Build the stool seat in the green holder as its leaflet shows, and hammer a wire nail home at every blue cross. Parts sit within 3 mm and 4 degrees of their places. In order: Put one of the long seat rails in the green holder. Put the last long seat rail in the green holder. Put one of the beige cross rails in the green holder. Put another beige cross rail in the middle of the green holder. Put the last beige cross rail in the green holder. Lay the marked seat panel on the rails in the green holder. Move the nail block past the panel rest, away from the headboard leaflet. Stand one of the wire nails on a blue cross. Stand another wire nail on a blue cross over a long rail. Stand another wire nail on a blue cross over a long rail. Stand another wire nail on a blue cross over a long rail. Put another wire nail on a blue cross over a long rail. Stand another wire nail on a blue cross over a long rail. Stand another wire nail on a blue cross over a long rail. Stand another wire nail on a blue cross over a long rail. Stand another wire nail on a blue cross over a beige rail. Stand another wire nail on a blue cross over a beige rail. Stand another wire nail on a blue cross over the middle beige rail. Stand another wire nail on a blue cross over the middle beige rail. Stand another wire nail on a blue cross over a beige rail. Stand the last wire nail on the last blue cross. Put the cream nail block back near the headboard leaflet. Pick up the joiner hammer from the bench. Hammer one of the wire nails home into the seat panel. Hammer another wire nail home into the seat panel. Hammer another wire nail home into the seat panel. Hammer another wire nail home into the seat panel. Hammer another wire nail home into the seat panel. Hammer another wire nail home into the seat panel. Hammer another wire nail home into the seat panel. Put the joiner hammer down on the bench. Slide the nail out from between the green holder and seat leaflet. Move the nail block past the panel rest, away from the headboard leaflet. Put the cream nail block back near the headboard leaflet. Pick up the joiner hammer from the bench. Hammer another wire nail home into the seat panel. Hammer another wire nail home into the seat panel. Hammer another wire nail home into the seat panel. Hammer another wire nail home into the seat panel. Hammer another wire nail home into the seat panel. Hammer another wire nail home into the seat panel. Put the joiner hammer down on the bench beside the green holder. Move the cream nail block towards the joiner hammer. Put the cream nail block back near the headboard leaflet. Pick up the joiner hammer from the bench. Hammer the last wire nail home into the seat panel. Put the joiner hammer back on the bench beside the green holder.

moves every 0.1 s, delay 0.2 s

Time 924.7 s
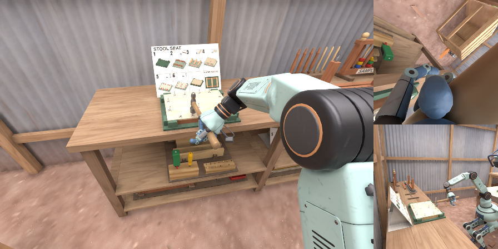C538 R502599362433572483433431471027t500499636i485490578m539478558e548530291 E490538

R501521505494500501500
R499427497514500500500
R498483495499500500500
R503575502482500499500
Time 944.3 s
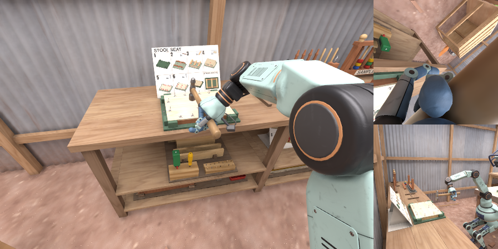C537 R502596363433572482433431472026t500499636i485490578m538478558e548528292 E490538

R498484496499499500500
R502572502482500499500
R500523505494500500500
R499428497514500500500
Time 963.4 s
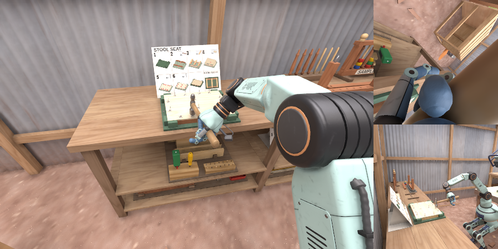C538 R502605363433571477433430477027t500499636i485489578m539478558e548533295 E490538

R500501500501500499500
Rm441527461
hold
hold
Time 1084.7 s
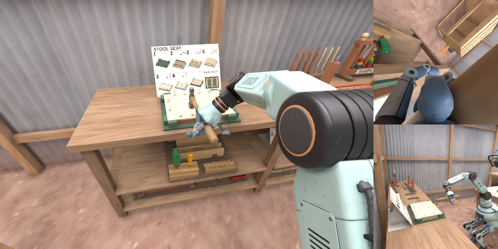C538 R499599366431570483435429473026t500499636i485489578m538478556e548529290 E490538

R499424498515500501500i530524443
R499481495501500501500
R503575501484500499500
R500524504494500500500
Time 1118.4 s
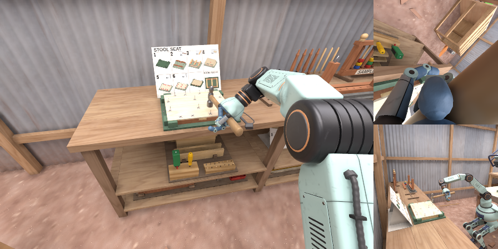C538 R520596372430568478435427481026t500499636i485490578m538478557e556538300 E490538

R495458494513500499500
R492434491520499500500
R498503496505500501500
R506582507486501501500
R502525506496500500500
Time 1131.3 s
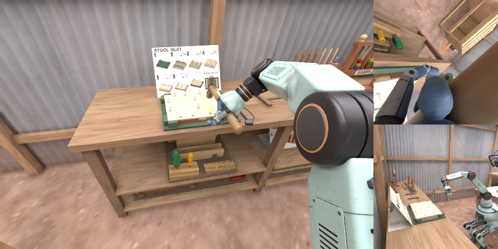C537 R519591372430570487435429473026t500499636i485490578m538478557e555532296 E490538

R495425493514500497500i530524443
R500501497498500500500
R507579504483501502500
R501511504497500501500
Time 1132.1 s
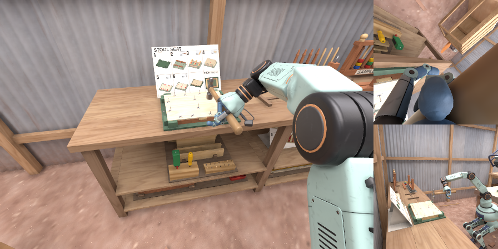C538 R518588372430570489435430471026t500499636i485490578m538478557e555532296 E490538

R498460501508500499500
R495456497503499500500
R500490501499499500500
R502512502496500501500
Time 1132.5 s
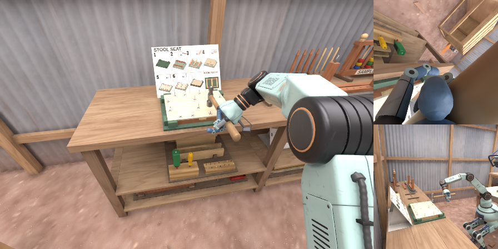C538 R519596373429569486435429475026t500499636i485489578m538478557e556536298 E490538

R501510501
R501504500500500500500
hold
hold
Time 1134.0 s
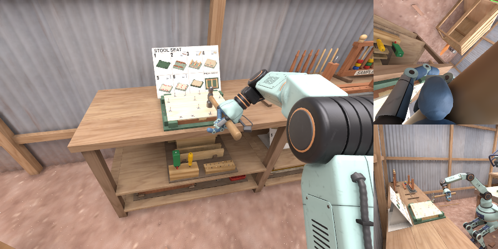C538 R519605372429567479435426482026t500499636i485490578m538478558e556539301 E490538

R505571502485501501500
R504553507489501502500
R496437498513499499500
R495443492509499498500
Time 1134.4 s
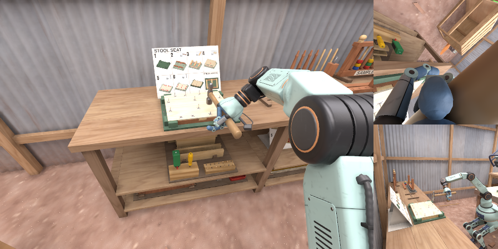C538 R519603372429568481435427480026t500499636i485490578m538478557e556538301 E490538

R504551501489500500500
R506567508
R498461500507500500500
R495431491513500498500
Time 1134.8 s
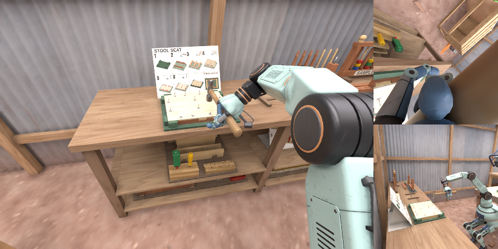C537 R519600372430569482435428478026t500499636i485490578m538478557e556537300 E490538

R502524498496500500500
R506576507485501502500
R500489503502500500500
R495423492515499498500
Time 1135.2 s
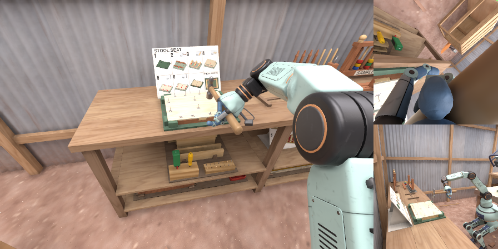C537 R519596372430569484435428476026t500499636i485490578m538478557e555535299 E490538

R500502496499500500500i530524442
R506579506485501501500
R501511505498500500500
R495420494517499498500m442529462
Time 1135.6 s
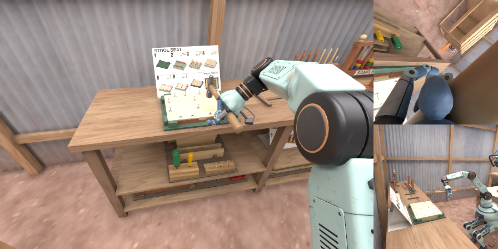C537 R519594372429569485435428476026t500499636i485490578m538478557e555534298 E490538

R498478495503500500500
R506581505483501501500
R504556509488500501500
R498465501508499500500
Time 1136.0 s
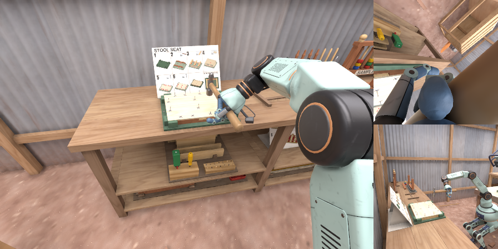C537 R519591372430570487435429474026t500499636i485490578m538478557e555532297 E490538

R496459496
R500492501499500500500
R502513503497500500500
R501510501498500500500
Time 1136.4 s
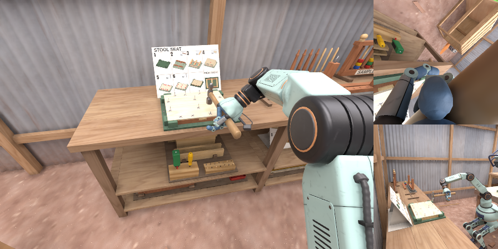C538 R519595373429569484435428476026t500499636i485490578m538478557e555535298 E490538

R501504499
hold
hold
hold
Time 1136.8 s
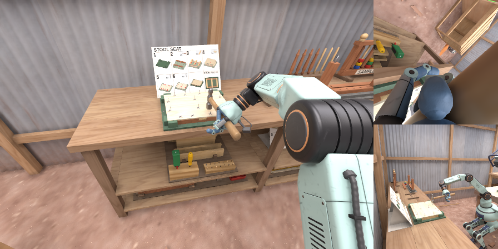C538 R519600373429568481435426480026t500499636i485490578m538478557e556538300 E490538

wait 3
R497462497510500498500
R496442494515499497500
R501512496500500499500m442528462
R507593503483501502500
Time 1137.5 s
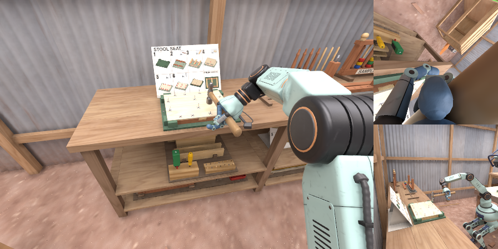C538 R518590372430569485435429475026t500499636i485490578m538478557e555535297 E490538

R503535505494500501500
R496424496516500498500
R495463495504500499500
R505569502485501501500
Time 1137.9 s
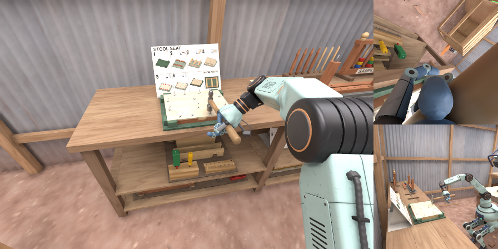C538 R519599371430569484435428476026t500499636i485490578m538478557e556537299 E490538

R504552506488500502500
R496436499512499499500
R494446493507499499500
R503550500488500501500
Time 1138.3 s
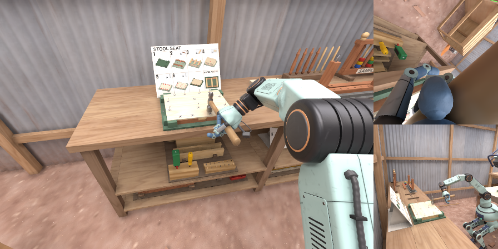C538 R519602371430569483435428478026t500499636i485490578m538478557e556538299 E490538

R505567506486501502500
R498462501508500500500
R495433492510499498500
R502524498493500500500
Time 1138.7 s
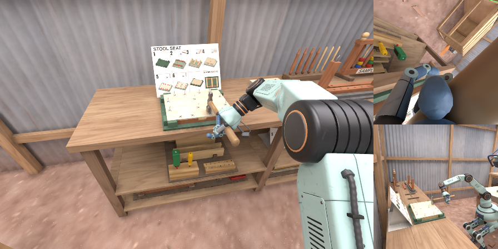C538 R519604371429568482435427479026t500499636i485490578m538478557e556539300 E490538

R506575505484501502500
R500487503503500500500
R495426493514499498500
R499502497498500500500
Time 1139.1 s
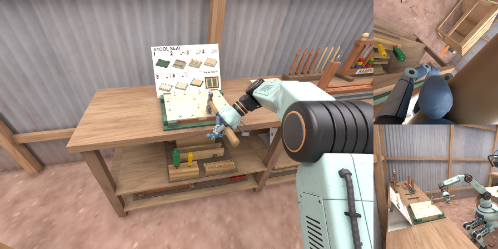C538 R519606372429568481435427480026t500499636i485490578m538478557e556540300 E490538

R506578504483501501500
R501512504497500501500
R496421495515499498500
R498480496501500500500
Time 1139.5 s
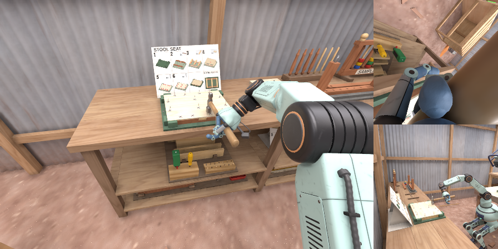C538 R519607372429568481435427480026t500499636i485490577m538478558e556540301 E490538

R506580503482501502500
R504551507488501502500
R498460501508500499500m442529461
R495457497
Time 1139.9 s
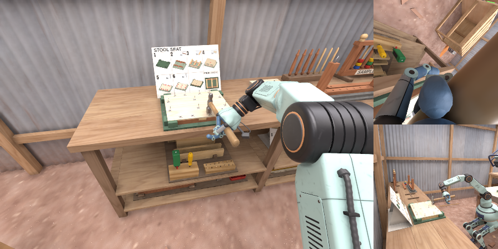C538 R519609372429567480436426480027t500499636i485490577m539478559e556540301 E490538

R499491501499500500500
R502512502496500500500
R501509501
R501504500500500500500
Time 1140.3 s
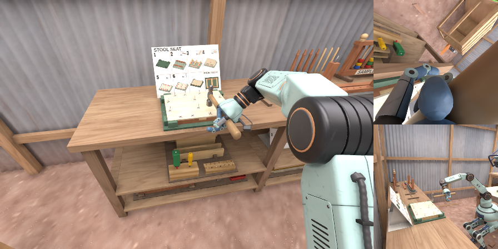C538 R519599372430569483434428478026t500499636i485490578m538478557e555536298 E490538

hold
hold
hold
hold
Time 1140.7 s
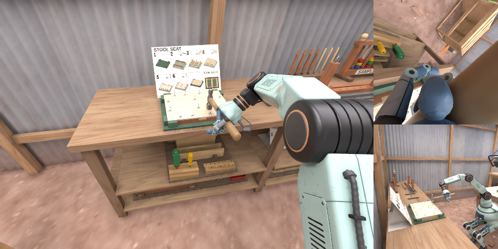C538 R519600372429568480435427481026t500499636i485490578m538478557e556538300 E490538

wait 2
R505460500516496498500
R507439499523493497500
R499512495499500499500
R490597497471509503500
R496538503490503501500
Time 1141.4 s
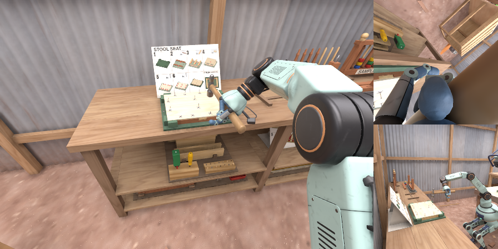C538 R521587373431572488435432465026t500499636i485490578m538478557e555531294 E490538

R509423503526493496500
R503462498507497499500
R493572496474507503500
R494556502482504503500
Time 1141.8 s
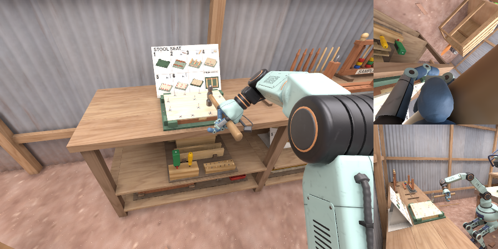C538 R520592373432572488434432467026t500499636i485489578m538478556e555532294 E490538

R507434504521493498500m442528463
R505444497513495498500
R495553495480506502500
R493570500477506503500
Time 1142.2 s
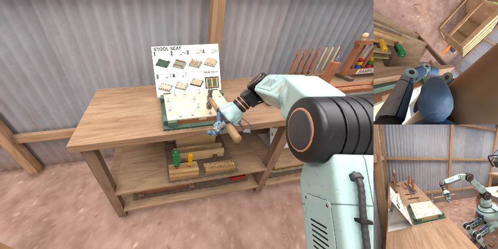C538 R520594372431571487435431470026t500499636i485489578m538478557e555533295 E490538

R504460504513495499500
R507431497518493497500
R497524496489503501500
R492578499474507503500
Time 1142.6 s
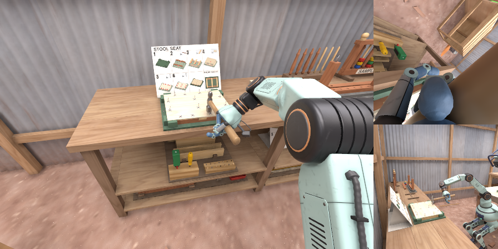C538 R520598372431570485435429473026t500499636i485490578m538478557e555535296 E490538

R502488504504498500500
R509423498522493497500
R499501497496501500500
R492583498472508503500
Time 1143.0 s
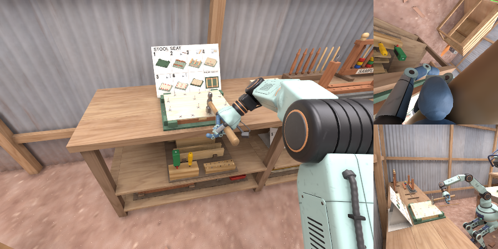C538 R519606371430569481434427480026t500499636i485490578m538478557e555535297 E490538

R499511504496500501500
R510418501525492496500
R501480497502498500500
R491583496471508504500
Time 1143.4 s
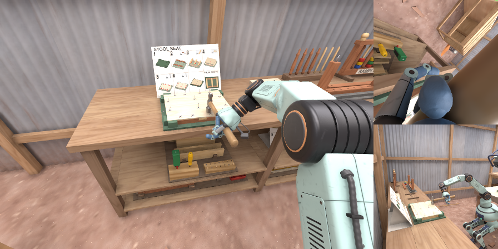C538 R519603372430570483434428477026t500499636i485490578m538478557e555536297 E490538

R494559503481505503500
R505465505511497499500
R504460501506496500500
R502489502499499500500
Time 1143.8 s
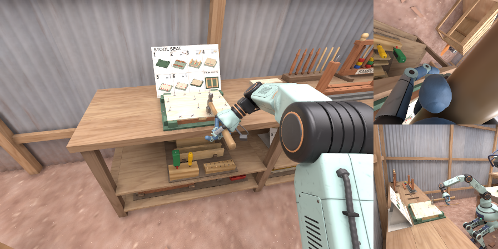C538 R519607372430569483434428480026t500499636i485490577m538478557e555538300 E490538

R500509501495501501500
R499508500497501501500
hold
R500499500501500500500
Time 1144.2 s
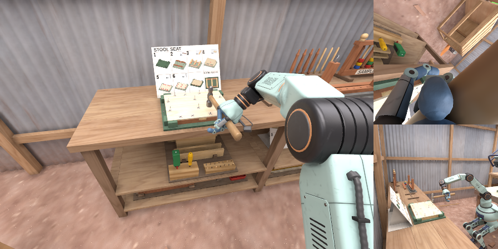C538 R520600373430569482435428478026t500499636i485490578m538478557e556537299 E490538

hold
hold
hold
hold
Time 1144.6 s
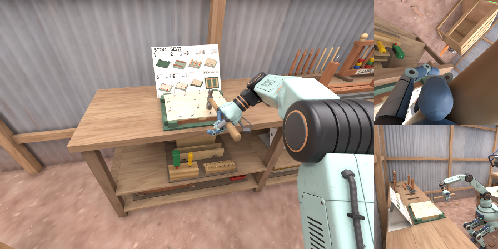C538 R519601373429568480435427480026t500499636i485490578m538478557e556539301 E490538

R500499500
hold
Rm442529462
hold
R501495500504499499500
R504466500513497497500
R506443499520495496500
R499507495499501499500
R490595494471509502500
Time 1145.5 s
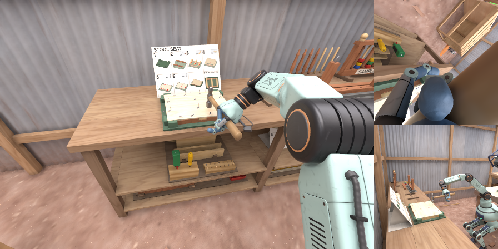C538 R520596373430570483435429474026t500499636i485490578m538478557e556536298 E490538

R495549501486504501500
R509428504524494497500
R504455498508496499500
R493565495476506503500
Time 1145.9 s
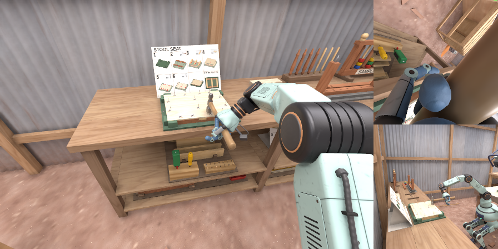C538 R519607372430570482433428480026t500499636i485490578m538478557e555537299 E490538

R493562500479505503500
R506446504517494498500
R506440498513494498500
R496541496482504502500m442528463
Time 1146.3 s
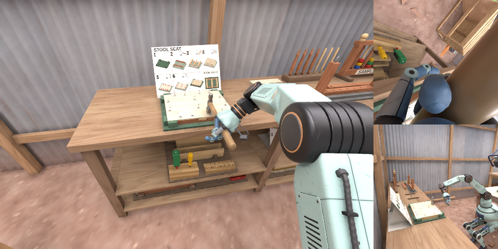C538 R519608372430569482433428481026t500499636i485490577m538478557e555538299 E490538

R492574499474507503500
R503473504508497499500
R508430498518493497500
R498516496490502502500
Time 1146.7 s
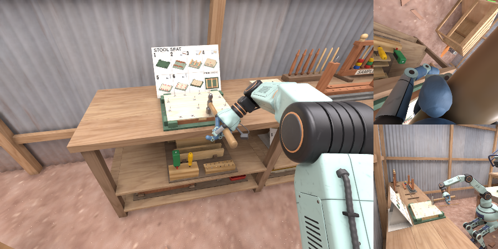C538 R518608372430568481434427483026t500499636i485490577m538478558e555539300 E490538

R491581497472508504500
R500500503500499500500
R510422500521492496500
R500493499496500501500
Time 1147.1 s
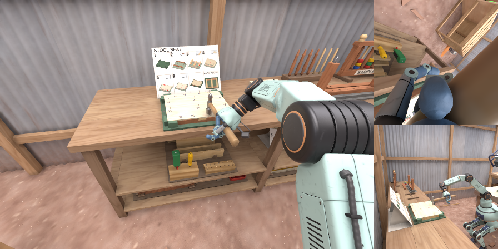C538 R518609372429568480434426484026t500499636i485490577m538478559e555540301 E490538

R491582496471509504500
R497524502491502502500
R511420502523492496500
R502471499502497500500
